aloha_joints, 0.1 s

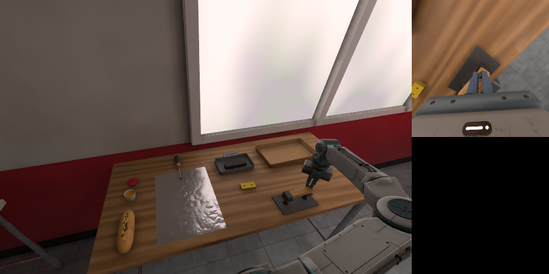R joints 92 76 76 77 -73 81 -150, 396 -514 99, -2 1 -100, -75 -66 1, 8. Torso joints 600. Base. Camera 8 124 768, 78 -24 -57, -29 -96 0
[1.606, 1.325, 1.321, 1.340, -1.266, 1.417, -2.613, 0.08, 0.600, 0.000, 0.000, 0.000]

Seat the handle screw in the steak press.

[1.606, 1.325, 1.322, 1.340, -1.264, 1.418, -2.611, 0.00, 0.600, 0.000, 0.000, 0.000]
